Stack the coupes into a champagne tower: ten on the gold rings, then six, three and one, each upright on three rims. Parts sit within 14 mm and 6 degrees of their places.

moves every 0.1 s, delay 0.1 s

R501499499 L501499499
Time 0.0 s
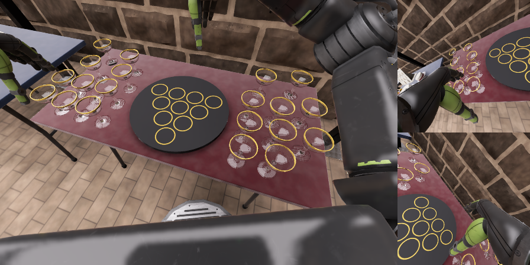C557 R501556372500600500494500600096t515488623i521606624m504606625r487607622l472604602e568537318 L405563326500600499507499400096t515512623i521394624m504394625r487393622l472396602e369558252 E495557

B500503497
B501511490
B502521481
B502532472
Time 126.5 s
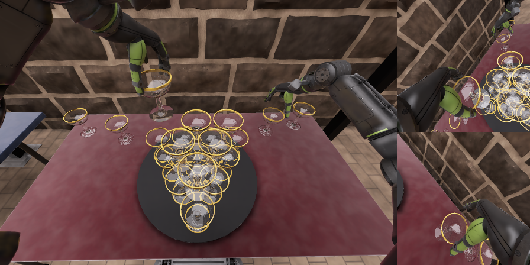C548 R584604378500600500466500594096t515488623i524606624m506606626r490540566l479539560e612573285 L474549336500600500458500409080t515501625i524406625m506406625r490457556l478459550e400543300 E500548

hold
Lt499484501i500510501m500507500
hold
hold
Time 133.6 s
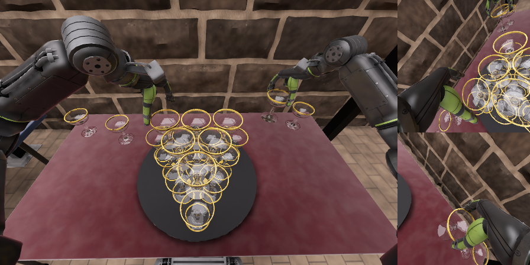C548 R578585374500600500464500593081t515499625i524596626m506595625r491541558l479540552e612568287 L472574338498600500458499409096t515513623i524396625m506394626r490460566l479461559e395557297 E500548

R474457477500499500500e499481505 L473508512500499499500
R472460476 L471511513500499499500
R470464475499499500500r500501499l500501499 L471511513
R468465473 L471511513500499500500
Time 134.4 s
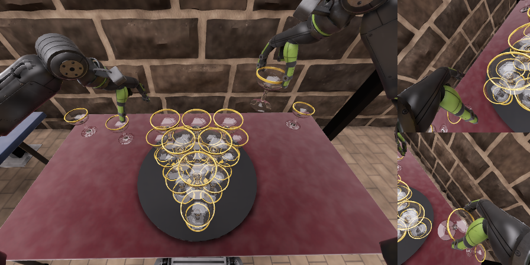C548 R552553353500600500462500592081t515499625i524596626m506595625r490542556l478542551e608554293 L447583351499600499461499408096t515513623i524396625m506394626r490460566l479461559e383561284 E500548

R465474469e489473507 L472512513
R464478468499499500500e490469504 L472513512500498500500
R462482467e489468503 L473513513
R462486466500499501500e488470502 L474515513
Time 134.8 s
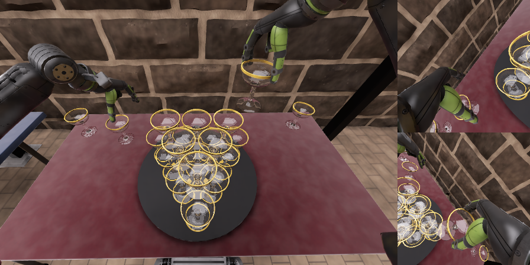C548 R536543339500600500460500592081t515499625i524596626m506595625r490542556l478542551e603543297 L435589357500600499463499407096t515513623i524396625m506394626r490460566l479461559e380563279 E500548

R461491466500498501500e484476505 L475516512501499500500
R461496466e481476505 L476519511
R461499466e479475504 L478520510500499500500
R461502466500499500500e475479507 L480521509500498500500
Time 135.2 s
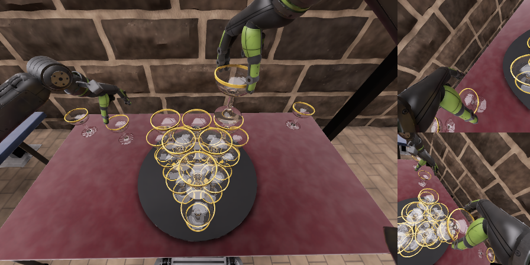C548 R518540325500600500459500591081t515499625i524596626m506595625r490542556l478542551e597531299 L424598363500600499464500407096t515513623i524396625m506394626r490460566l479461559e378565276 E500548

R464508468 L484519508
R469514471 L488517506
R478514479 L493513504
R487511487 L496507502
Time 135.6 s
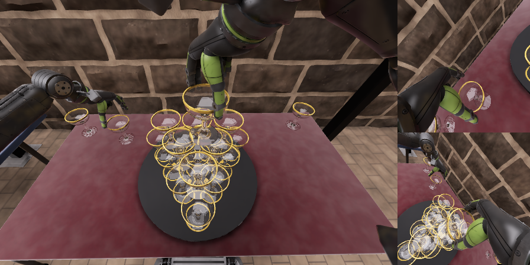C548 R503546312501600500458500591081t515499625i524596626m506595625r490542556l478542551e585524302 L417607366500600499466499406096t515513623i524396625m506394626r490460566l479461559e379568275 E500548

R495505493 L499502500
hold
Rt499512501r500501499
hold
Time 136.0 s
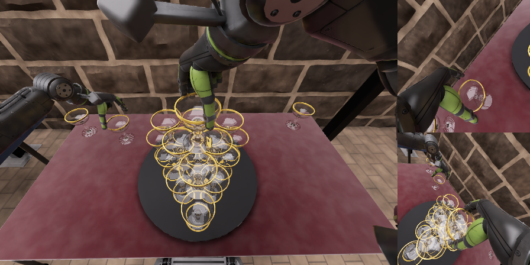C548 R500548310500600500458500591081t515499625i524596626m506595625r490542556l478542551e582524303 L416608367500600500466500406096t515513623i524396625m506394626r490460566l479461559e379569275 E500548

hold
hold
R502499499 L502498500
R503499499
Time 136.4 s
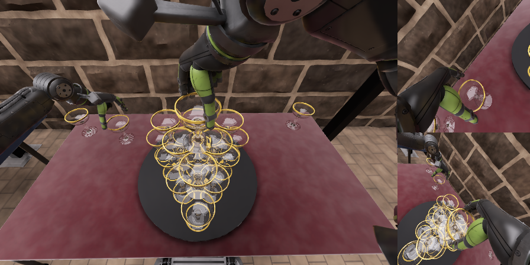C548 R500548310500600500458500591081t514499625i524596626m506595625r490543556l478542551e582524303 L416608367500600500466500406096t515513623i524396625m506394626r490460566l479461559e378569275 E500548

L502498499
R501499499
Rt501512501m501495501
hold
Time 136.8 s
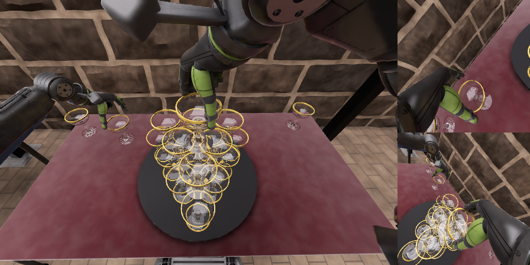C548 R500548310500600500458500591081t514499625i524596626m506595625r490543556l478542551e582524303 L417608367500600500466500406096t515513623i524396625m506394626r490460566l479461559e379569275 E500548

hold
hold
hold
hold
